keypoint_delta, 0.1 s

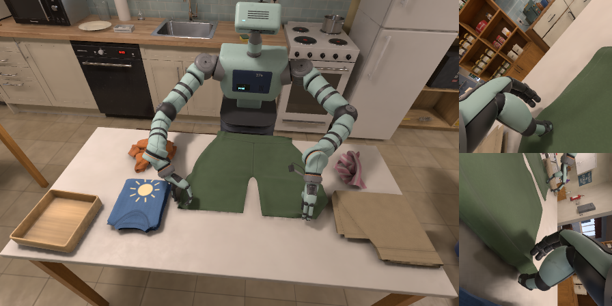R -166 766 525, -4 91 -40, 95 -9 -30, 36, tips 13 15 104, 18 63 105, 4 64 105. L 296 764 479, -3 98 -20, 14 21 97, 37, tips 13 -15 105, 17 -64 106, 3 -64 105. Base. Camera 1610, 2 70 72, 100 -2 0

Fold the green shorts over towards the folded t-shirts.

R499499500505501498496501501t500500500i500501500m500501501 L500499499t500501500i500500500m500500500 B500500500
